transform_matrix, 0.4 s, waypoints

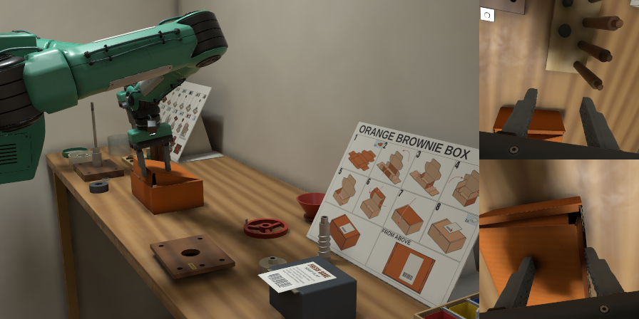R 469 125 111, 11 1 -99, -99 2 -11, 58. L 534 412 183, 18 0 -98, 98 -1 18, 50. Base. Camera -32 -1345 521, 45 86 -24, 88 -47 -3
right matrix: -0.019 -0.994 0.107 0.469 -1.000 0.020 0.011 0.125 -0.013 -0.107 -0.994 0.111; gripper: 0.058
left matrix: 0.012 0.984 0.176 0.534 1.000 -0.012 0.003 0.412 0.005 0.176 -0.984 0.183; gripper: 0.050
base: 0.000 0.000 0.000

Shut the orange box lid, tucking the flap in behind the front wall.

right matrix: -0.022 -0.999 -0.048 0.466 -1.000 0.021 0.013 0.124 -0.012 0.049 -0.999 0.095
left matrix: 0.012 0.984 0.176 0.535 1.000 -0.012 0.003 0.411 0.005 0.176 -0.984 0.183
base: 0.000 -0.001 0.000
